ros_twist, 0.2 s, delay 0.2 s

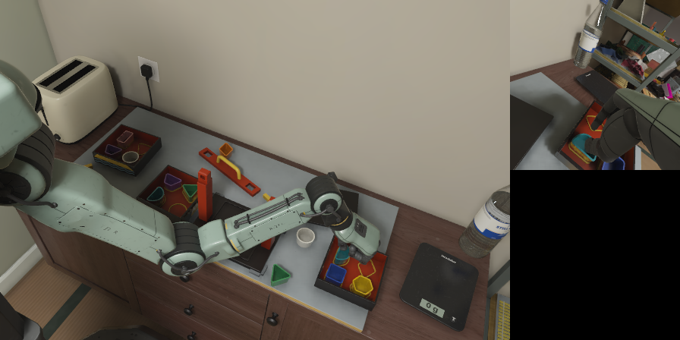R 503 -539 882, 13 7 -99, 13 -99 -5, 8, tips 19 37 148, 21 76 150, 8 52 90, -13 48 80. Base. Camera -177 -501 1798, 64 25 -72, 42 -90 7

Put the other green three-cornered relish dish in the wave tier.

twist: {linear: {x: -0.078, y: 0.091, z: 0.013}, angular: {x: -0.13, y: 0.18, z: 0.69}}
gripper: {position: 0.008}
thumb: {thumb_x: 0.000, thumb_y: 0.000, thumb_z: 0.000}
index: {index_x: 0.000, index_y: 0.000, index_z: 0.000}
middle: {middle_x: 0.000, middle_y: 0.000, middle_z: 0.000}
ring: {ring_x: 0.000, ring_y: 0.000, ring_z: 0.000}
cmd_vel: {linear: {x: 0.000, y: 0.000}, angular: {z: 0.00}}
